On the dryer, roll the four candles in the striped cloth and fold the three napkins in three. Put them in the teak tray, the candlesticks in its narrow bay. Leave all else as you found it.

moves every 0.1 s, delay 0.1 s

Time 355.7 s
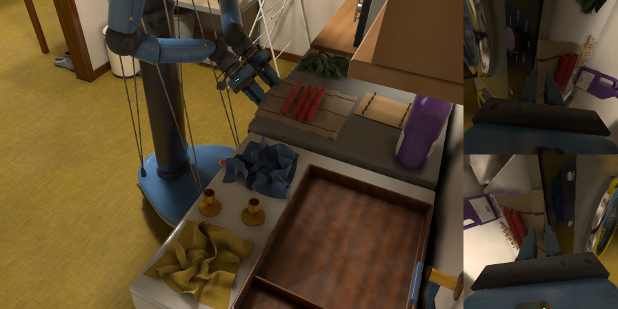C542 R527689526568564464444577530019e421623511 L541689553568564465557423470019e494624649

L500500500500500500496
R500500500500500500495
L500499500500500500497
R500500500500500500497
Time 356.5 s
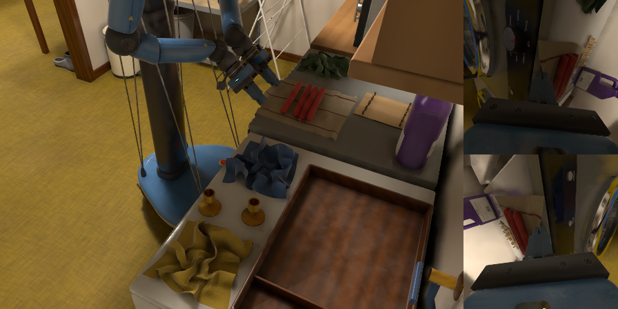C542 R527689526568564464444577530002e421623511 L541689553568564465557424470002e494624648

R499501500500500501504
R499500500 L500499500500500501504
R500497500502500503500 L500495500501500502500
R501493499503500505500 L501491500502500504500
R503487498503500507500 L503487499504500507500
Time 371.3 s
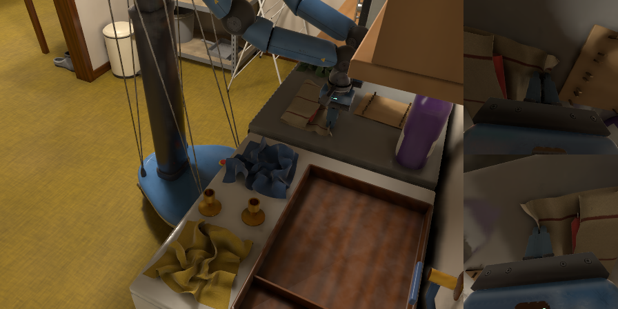C542 R578690495500600500411500546002e503608512 L595690526500600500589500454009e541605579

R499500500500500500504
L500500500500500500497
hold
hold
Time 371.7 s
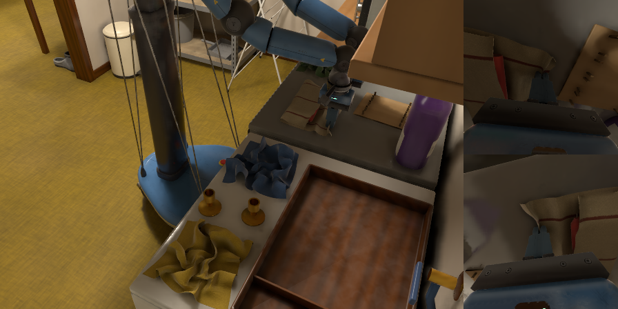C542 R578690495500600500411500546002e503609512 L595690526500600500588500453002e541605579

L500500500500500500504
hold
hold
hold
hold
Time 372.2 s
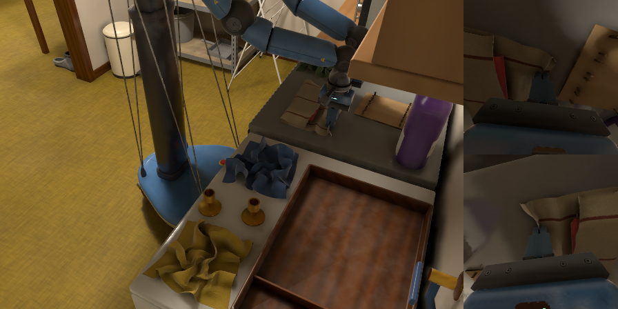C542 R578690495500600500411500546002e503609512 L595690526500600500588500453002e541605579

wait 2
R500497500 L499498500
R499494501499500499500 L499494501500500499500
R498491502499500498500 L497490501499500498500
R497488503499500497500 L495487501498500497500
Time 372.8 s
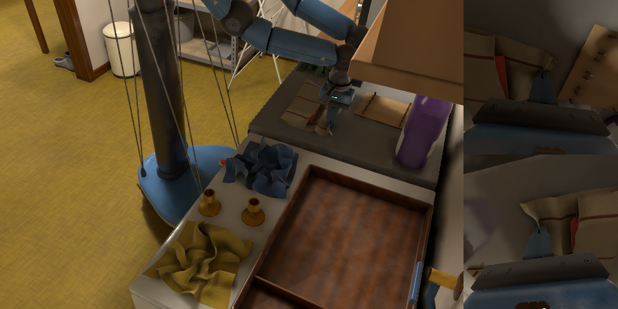C542 R578689495501600500411501546002e502610513 L595689526501600500589499453002e540606580

R496485503498500497500 L494486502498500497500
R495486504498500496500 L494486503498500497500
R495488504498500496500 L494488503499500496500
R495490503498500497500 L495490502499500497500
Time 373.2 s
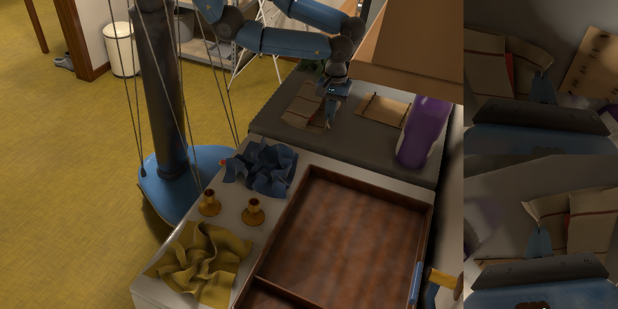C542 R576683496506600497412507546002e495614515 L593683527505600497588494454002e533612585

R496493502 L496493502499500498500
R497496501500500499500 L497496501
L498498500
R499499500
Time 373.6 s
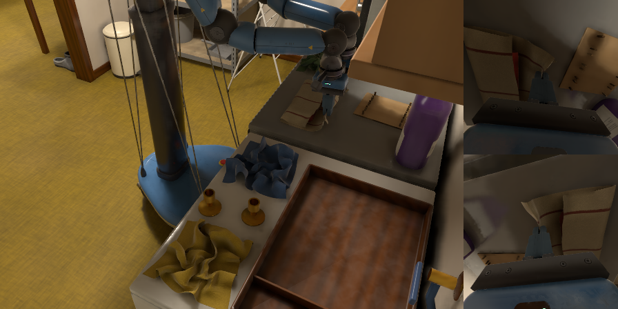C542 R574679497509599495412510546002e491617516 L591679528509600496588490454002e530615587

hold
R500500500
L500499501499500499500
R499498501499500499500 L498496501
R498495502498500498500 L496494502499500498500
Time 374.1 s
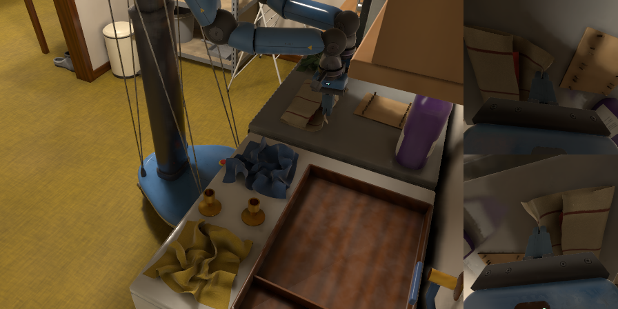C542 R574679497509599496412510546002e491617516 L591679528509599495588490454002e529616588

R496494503498500497500 L493491503499500497500
R494493504498500496500 L491489504498500496500
R491493505498500495500 L489490505498500495500
R490493505497500495500 L487492506497500495500
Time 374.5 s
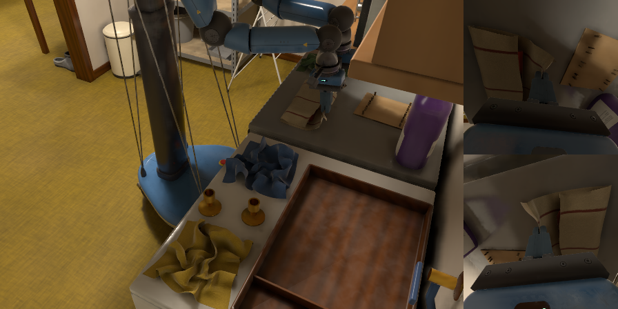C542 R573677498514599493412515546002e486620518 L588676529513599493588485454002e525619591

R488494506497500495500 L486493507497500495500
R487495507497500494500 L486494508497500494500
R487497507497500493500 L485497508497500494500
R487499507497500493500 L484499508497500493500
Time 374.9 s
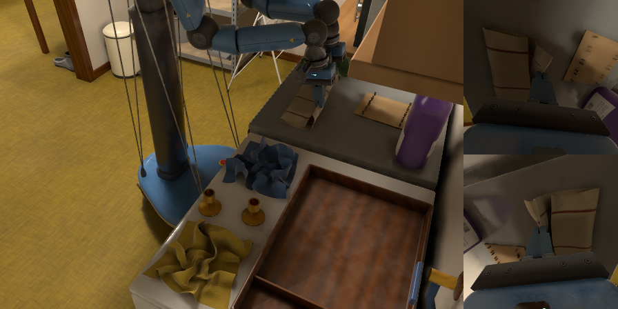C542 R568674501522597489414525545002e476624521 L582672532522597489586476455002e517623598

R487501507496500493500 L485501508496500492500
R487503506496500492500 L485504508495500492500
R488505506495500491500 L486506507495500491500
R488506506495500491500 L487507506495500491500
